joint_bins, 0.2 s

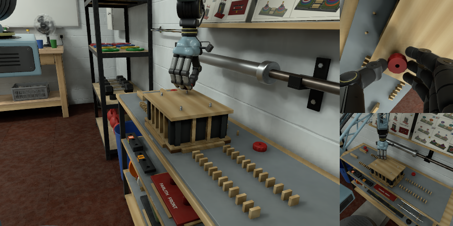R joints 24 46 39 109 -45 41 -160, 700 34 178, 0 0 -100, -93 -36 0, 38, tips 0 -29 176, 30 25 178, 0 31 179, -30 26 178. Torso joints 585. Camera 180 -799 389, 44 83 -33, 89 -46 1

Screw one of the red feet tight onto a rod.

130 131 130 126 129 129 124 37 128 128 128 128 128 128 128 128 128 128 128 128 128
